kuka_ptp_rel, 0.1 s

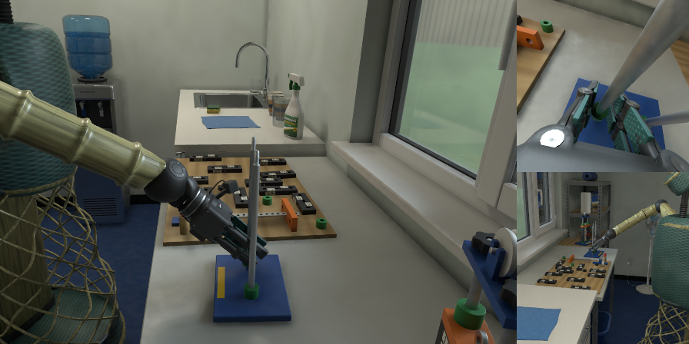R joints 120 49 37 103 50 20 67, 893 -299 63, 71 24 -67, 32 -95 0, 25. Torso joints 620. Base. Camera 1065 -972 494, -23 91 -35, 97 26 4

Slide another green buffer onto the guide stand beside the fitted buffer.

PTP_REL {A1 -0.54, A2 0.07, A3 0.29, A4 -0.15, A5 -0.54, A6 0.02, A7 0.26}
GRIP(15.8)
